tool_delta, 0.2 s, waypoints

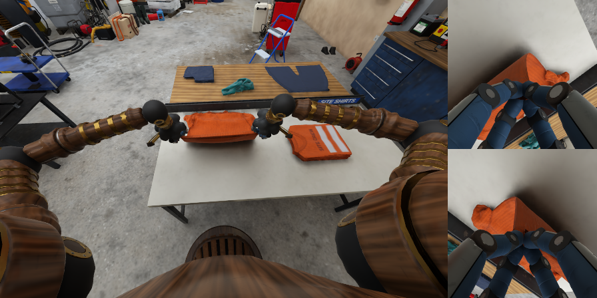R 197 599 539, -4 91 41, -100 0 -9, 3, tips 0 -10 179, 10 3 179, 1 12 180, -11 2 180. L -244 604 513, -4 91 42, -100 0 -9, 2, tips 0 10 180, 9 0 180, -2 -11 178, -12 -4 181. Base. Head -5 55. Camera 846, 0 82 57, 100 0 0

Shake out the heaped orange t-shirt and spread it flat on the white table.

R543499519500506500497t500532477i459497464m499455462r546498460 L543501518500507500498t500466475i456499462m502541465r547504461 B500500500 E499500
